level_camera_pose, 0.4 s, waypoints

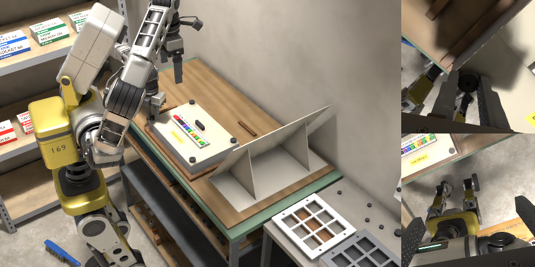R -106 749 1155, 0 100 0, 40 0 -92, 110. L -224 1186 1479, 0 100 0, 91 0 -42, 24. Base. Camera 1281, -2 66 76, 100 3 0
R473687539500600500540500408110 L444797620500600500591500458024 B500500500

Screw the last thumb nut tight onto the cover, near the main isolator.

R474687539 L444797620500600500518500402018
